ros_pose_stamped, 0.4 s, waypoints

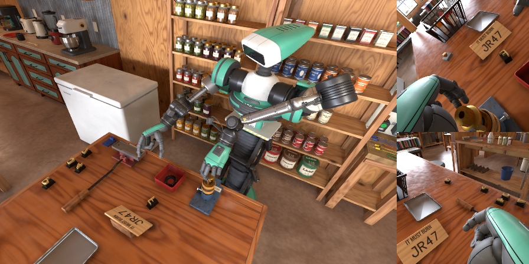R 611 -158 213, 48 40 -78, 63 -77 0, 48, tips 15 3 125, 15 90 126, 7 43 74, -10 41 66, -21 40 59. L 490 61 173, 1 -1 -100, -100 -2 -1, 40, tips 15 -19 124, 24 -74 125, 6 -74 125, -10 -40 66, -21 -39 60. Base. Camera 944 328 794, -62 -47 -62, -64 77 6
right_pose: {position: {x: 0.6114, y: -0.1581, z: 0.2134}, orientation: {x: -0.889, y: -0.318, z: -0.311, w: 0.113}}
right_gripper: {position: 0.0484}
right_thumb: {thumb_x: 0.0150, thumb_y: 0.0033, thumb_z: 0.1248}
right_index: {index_x: 0.0148, index_y: 0.0902, index_z: 0.1257}
right_middle: {middle_x: 0.0067, middle_y: 0.0431, middle_z: 0.0739}
right_ring: {ring_x: -0.0099, ring_y: 0.0407, ring_z: 0.0656}
right_little: {little_x: -0.0211, little_y: 0.0396, little_z: 0.0592}
left_pose: {position: {x: 0.4903, y: 0.0611, z: 0.1734}, orientation: {x: -0.713, y: 0.701, z: -0.006, w: 0.001}}
left_gripper: {position: 0.0404}
left_thumb: {thumb_x: 0.0148, thumb_y: -0.0187, thumb_z: 0.1239}
left_index: {index_x: 0.0240, index_y: -0.0744, index_z: 0.1252}
left_middle: {middle_x: 0.0061, middle_y: -0.0737, middle_z: 0.1249}
left_ring: {ring_x: -0.0098, ring_y: -0.0402, ring_z: 0.0657}
left_little: {little_x: -0.0209, little_y: -0.0387, little_z: 0.0598}
base: {forward: 0.0000, left: 0.0000, turn_left: 0.000}

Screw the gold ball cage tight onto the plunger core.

right_pose: {position: {x: 0.6119, y: -0.1580, z: 0.2127}, orientation: {x: -0.889, y: -0.318, z: -0.311, w: 0.113}}
right_thumb: {thumb_x: 0.0156, thumb_y: 0.0033, thumb_z: 0.1248}
right_index: {index_x: 0.0149, index_y: 0.0900, index_z: 0.1257}
right_middle: {middle_x: 0.0067, middle_y: 0.0431, middle_z: 0.0740}
right_ring: {ring_x: -0.0100, ring_y: 0.0406, ring_z: 0.0650}
right_little: {little_x: -0.0208, little_y: 0.0396, little_z: 0.0592}
left_pose: {position: {x: 0.4910, y: 0.0619, z: 0.1729}, orientation: {x: -0.950, y: 0.313, z: -0.006, w: -0.002}}
left_gripper: {position: 0.0402}
left_thumb: {thumb_x: 0.0145, thumb_y: -0.0182, thumb_z: 0.1237}
left_index: {index_x: 0.0240, index_y: -0.0739, index_z: 0.1259}
left_middle: {middle_x: 0.0060, middle_y: -0.0737, middle_z: 0.1248}
left_ring: {ring_x: -0.0099, ring_y: -0.0404, ring_z: 0.0655}
left_little: {little_x: -0.0207, little_y: -0.0392, little_z: 0.0596}
